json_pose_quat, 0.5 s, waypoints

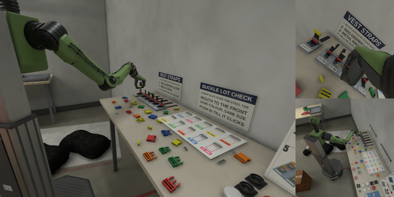R 611 -443 122, 1 -4 -100, 70 -71 3, 1, tips 18 35 106, 19 56 108, 7 45 63, -10 43 55. Base. Camera -543 -727 439, 93 18 -32, 19 -98 1
{"arm": {"position": [0.611, -0.443, 0.122], "rotation": [0.020, 0.925, 0.380, -0.004], "gripper": 0.001, "thumb": [0.018, 0.035, 0.106], "index": [0.019, 0.056, 0.108], "middle": [0.007, 0.045, 0.063], "ring": [-0.010, 0.043, 0.055]}, "base": [0.000, 0.000, 0.000]}

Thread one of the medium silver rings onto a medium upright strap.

{"arm": {"position": [0.611, -0.444, 0.121], "gripper": 0.000, "thumb": [0.018, 0.041, 0.103], "index": [0.020, 0.049, 0.104], "ring": [-0.010, 0.042, 0.056]}, "base": [0.091, -0.004, -0.084]}
